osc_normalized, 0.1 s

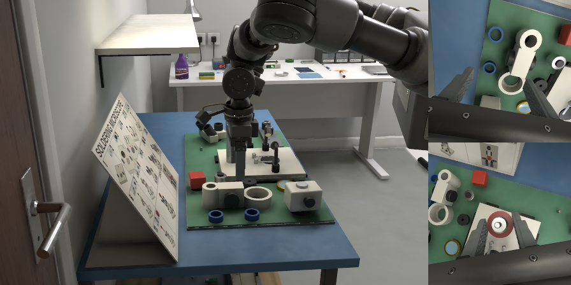R 582 -25 967, 32 38 -87, 76 -65 0, 40. L 505 234 922, 0 -1 -100, 34 -94 0, 81. Camera 304 1162 1360, 25 -89 -37, -96 -27 -1

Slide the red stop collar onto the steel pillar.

[-0.001, -0.001, -0.062, 0.000, 0.000, 0.000, 0.46, 0.000, 0.000, 0.000, 0.000, 0.000, 0.000, -0.48]
